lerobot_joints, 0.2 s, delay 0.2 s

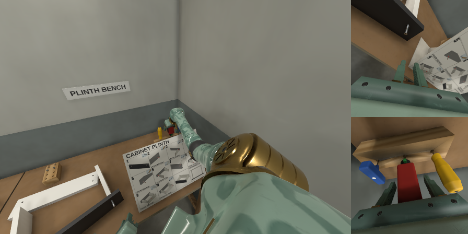R joints 31 34 26 59 43 -81 11, 501 -662 161, 47 -25 -84, 45 90 -2, 73. L joints 6 1 -56 94 4 -54 -107, 352 -129 78, 56 -53 -63, -21 -83 51, 22. Torso joints 462. Base. Head -58 32. Camera 79 -76 702, 45 -72 -53, -85 -53 0
{"right_j1.pos": 30.9, "right_j2.pos": 34.3, "right_j3.pos": 25.9, "right_j4.pos": 58.8, "right_j5.pos": 42.6, "right_j6.pos": -80.6, "right_j7.pos": 11.0, "right_grip.pos": 66, "left_j1.pos": 5.8, "left_j2.pos": 0.5, "left_j3.pos": -55.6, "left_j4.pos": 94.0, "left_j5.pos": 3.9, "left_j6.pos": -53.6, "left_j7.pos": -107.0, "left_grip.pos": 20, "t1.pos": 461.8, "forward.pos": 0.0, "left.pos": 0.0, "turn_left.pos": 0.0, "pan.pos": -57.8, "tilt.pos": 31.7}

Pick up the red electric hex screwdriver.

{"right_j1.pos": 30.9, "right_j2.pos": 34.4, "right_j3.pos": 25.9, "right_j4.pos": 58.7, "right_j5.pos": 42.5, "right_j6.pos": -80.5, "right_j7.pos": 10.9, "right_grip.pos": 28, "left_j1.pos": 5.8, "left_j2.pos": 0.5, "left_j3.pos": -55.6, "left_j4.pos": 93.9, "left_j5.pos": 3.9, "left_j6.pos": -53.6, "left_j7.pos": -107.1, "left_grip.pos": 20, "t1.pos": 461.8, "forward.pos": 0.1, "left.pos": 0.0, "turn_left.pos": 0.0, "pan.pos": -57.8, "tilt.pos": 31.7}
